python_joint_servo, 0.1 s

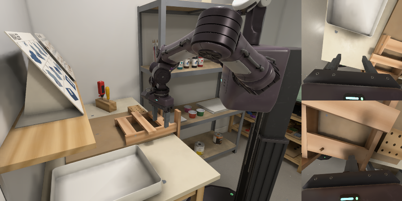R joints 104 30 -121 94 -67 10 93, 497 -162 101, -1 -3 -100, 87 -50 1, 0. L joints 131 46 -125 122 -71 20 32, 405 197 218, 0 -1 -100, 77 -64 1, 66. Torso joints 739. Base. Camera 294 861 574, 21 -91 -36, -97 -22 -1
right.servo_j([1.821, 0.520, -2.116, 1.642, -1.171, 0.180, 1.616])
right.gripper.move(0.000)
left.servo_j([2.279, 0.804, -2.190, 2.138, -1.246, 0.357, 0.554])
left.gripper.move(0.066)
torso.move(0.739)
base.move(0.000, 0.000, 0.000)

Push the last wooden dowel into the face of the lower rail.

right.servo_j([1.806, 0.518, -2.121, 1.634, -1.158, 0.176, 1.612])
left.servo_j([2.279, 0.801, -2.189, 2.133, -1.246, 0.360, 0.552])
left.gripper.move(0.026)
torso.move(0.738)
